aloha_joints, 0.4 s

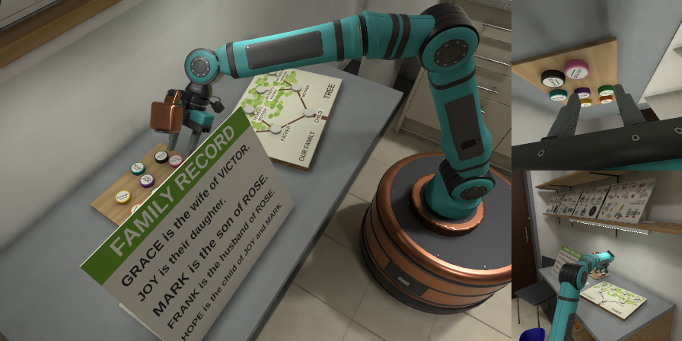R joints 2 24 78 38 60 -70, 977 85 72, 37 52 -77, -81 59 0, 48. Base. Camera 782 695 763, 0 -61 -79, -100 3 -2
[0.037, 0.418, 1.356, 0.668, 1.040, -1.230, 0.44, 0.000, 0.000, 0.000]

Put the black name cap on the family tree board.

[0.013, 0.396, 1.379, 0.521, 0.836, -0.864, 0.44, 0.000, 0.000, 0.000]
